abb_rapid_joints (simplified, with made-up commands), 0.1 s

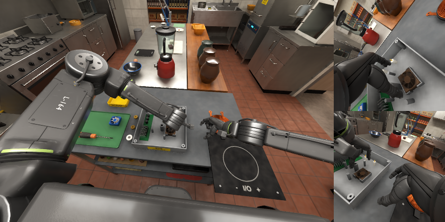R joints 76 72 -102 137 36 -41 86, 401 -142 152, -6 43 -90, 99 15 0, 40, tips 13 3 105, 12 75 105, 6 36 62, -9 34 55, -18 33 50. L joints 98 12 -123 114 49 -78 112, 456 15 116, 0 15 -99, -100 0 0, 75, tips 13 6 104, 19 -80 107, 5 -84 105, -9 -34 55, -17 -33 50. Torso joints 821. Base. Head 6 52. Camera 129 6 624, 62 6 -78, 10 -99 0
T_ROB_R: MoveAbsJ [75.7,71.9,-101.7,137.3,35.9,-40.9,86.0], v10, fine, tool0;
T_ROB_R: g_MoveTo 40.5;
T_ROB_R: Set_thumb [13.0,2.8,104.9];
T_ROB_R: Set_index [12.4,75.5,105.3];
T_ROB_R: Set_middle [5.7,36.3,62.0];
T_ROB_R: Set_ring [-8.6,33.6,55.4];
T_ROB_R: Set_little [-17.9,32.8,50.2];
T_ROB_L: MoveAbsJ [98.0,12.1,-122.8,113.8,48.7,-77.7,112.0], v10, fine, tool0;
T_ROB_L: g_MoveTo 74.7;
T_ROB_L: Set_thumb [12.6,5.6,104.2];
T_ROB_L: Set_index [19.4,-79.7,107.0];
T_ROB_L: Set_middle [5.1,-83.8,105.1];
T_ROB_L: Set_ring [-8.5,-34.0,55.3];
T_ROB_L: Set_little [-17.4,-32.7,50.0];
Set_torso [820.6];
Set_base [0.0,0.0,0.0];
Set_head [5.7,51.5];

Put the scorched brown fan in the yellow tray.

T_ROB_R: MoveAbsJ [75.8,72.0,-101.7,137.2,36.0,-40.8,85.9], v10, fine, tool0;
T_ROB_R: g_MoveTo 40.1;
T_ROB_R: Set_thumb [12.9,2.9,104.9];
T_ROB_R: Set_index [12.5,75.6,105.3];
T_ROB_R: Set_ring [-8.8,33.8,54.9];
T_ROB_R: Set_little [-17.6,32.8,50.3];
T_ROB_L: MoveAbsJ [95.6,11.3,-124.1,112.0,46.4,-77.1,112.9], v100, fine, tool0;
T_ROB_L: g_MoveTo 74.8;
T_ROB_L: Set_thumb [12.6,5.0,103.9];
T_ROB_L: Set_index [19.6,-83.6,105.6];
T_ROB_L: Set_middle [5.1,-83.7,105.1];
T_ROB_L: Set_ring [-8.6,-34.0,55.3];
T_ROB_L: Set_little [-17.0,-32.7,50.1];
Set_base [0.0,0.1,0.0];
